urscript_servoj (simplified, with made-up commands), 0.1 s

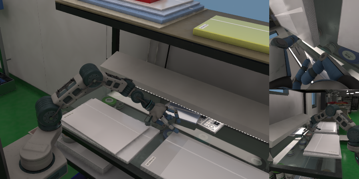R joints -29 57 46 82 31 2 -88, 676 -363 879, 34 -75 -57, 78 56 -28, 160, tips 0 -77 157, -24 0 98, 0 109 149, -31 0 158. Torso joints 503. Camera -451 -869 1806, 71 49 -51, 60 -80 6
servoj([-0.5000, 0.9877, 0.8074, 1.4312, 0.5329, 0.0418, -1.5275])
rq_move(0)
set_thumb([0.000, -0.077, 0.157])
set_index([-0.024, 0.000, 0.098])
set_middle([0.000, 0.109, 0.149])
set_ring([-0.031, 0.000, 0.158])
set_torso([0.503])

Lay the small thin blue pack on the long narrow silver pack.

servoj([-0.4766, 0.9021, 0.8518, 1.3321, 0.5956, 0.0984, -1.4918])
set_middle([0.000, 0.107, 0.151])
set_ring([-0.032, 0.000, 0.158])
